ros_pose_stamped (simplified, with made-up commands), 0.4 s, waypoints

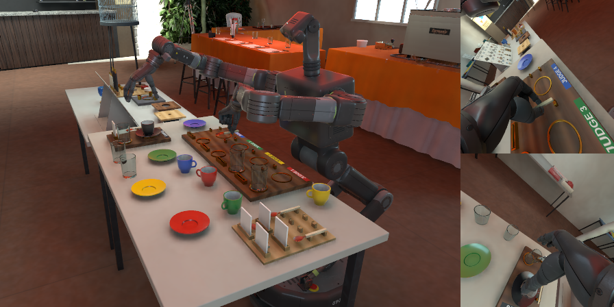R 620 -359 226, 0 0 -100, 100 0 0, 96, tips 15 -12 123, 21 106 124, 4 106 125, -13 107 122, -28 104 102. L 282 -220 76, 1 -4 -100, -5 100 -4, 0, tips 15 -38 124, 16 -57 125, 6 -44 67, -10 -41 59, -22 -40 54. Base. Camera 965 1096 622, -42 -81 -40, -89 45 1
right_pose: {position: {x: 0.6205, y: -0.3588, z: 0.2257}, orientation: {x: -0.708, y: -0.707, z: 0.001, w: 0.001}}
right_gripper: {position: 0.0960}
right_thumb: {thumb_x: 0.0150, thumb_y: -0.0120, thumb_z: 0.1231}
right_index: {index_x: 0.0211, index_y: 0.1056, index_z: 0.1242}
right_middle: {middle_x: 0.0040, middle_y: 0.1063, middle_z: 0.1253}
right_ring: {ring_x: -0.0125, ring_y: 0.1067, ring_z: 0.1216}
right_little: {little_x: -0.0281, little_y: 0.1044, little_z: 0.1022}
left_pose: {position: {x: 0.2816, y: -0.2195, z: 0.0758}, orientation: {x: -0.023, y: 1.000, z: -0.020, w: 0.006}}
left_gripper: {position: 0.0000}
left_thumb: {thumb_x: 0.0148, thumb_y: -0.0377, thumb_z: 0.1244}
left_index: {index_x: 0.0160, index_y: -0.0565, index_z: 0.1255}
left_middle: {middle_x: 0.0064, middle_y: -0.0439, middle_z: 0.0666}
left_ring: {ring_x: -0.0097, ring_y: -0.0408, ring_z: 0.0593}
left_little: {little_x: -0.0215, little_y: -0.0400, little_z: 0.0540}
base: {forward: 0.0000, left: 0.0000, turn_left: 0.000}

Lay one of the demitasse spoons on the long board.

right_pose: {position: {x: 0.6206, y: -0.3577, z: 0.2266}, orientation: {x: -0.707, y: -0.707, z: 0.001, w: 0.001}}
left_pose: {position: {x: 0.2826, y: -0.2270, z: 0.0561}, orientation: {x: -0.024, y: 0.999, z: -0.023, w: 0.008}}
left_thumb: {thumb_x: 0.0150, thumb_y: -0.0444, thumb_z: 0.1225}
left_index: {index_x: 0.0169, index_y: -0.0500, index_z: 0.1234}
left_middle: {middle_x: 0.0063, middle_y: -0.0437, middle_z: 0.0663}
left_ring: {ring_x: -0.0098, ring_y: -0.0404, ring_z: 0.0596}
left_little: {little_x: -0.0213, little_y: -0.0401, little_z: 0.0540}
base: {forward: 0.0001, left: 0.0000, turn_left: 0.000}
